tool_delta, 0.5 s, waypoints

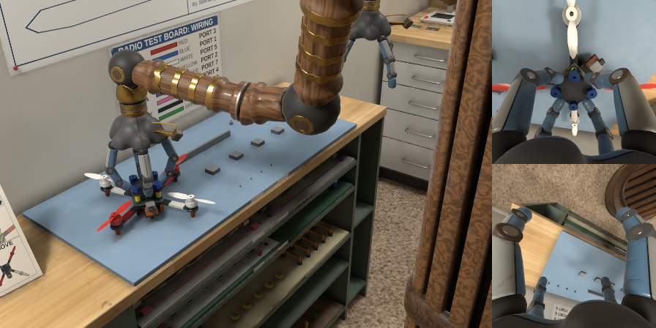R 324 537 1478, 0 100 0, -83 0 -55, 195, tips 0 -110 179, 109 0 179, 0 109 179, -109 0 179. L -267 654 1091, 0 100 0, 33 0 -94, 62, tips 0 40 179, 41 0 178, 1 -41 178, -41 -1 179. Base. Camera 1598, -2 49 87, 100 3 0

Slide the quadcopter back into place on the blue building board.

R500500500500500500500 L492504504500500478485t500494498i494498498m497509497r506503498 B500500500
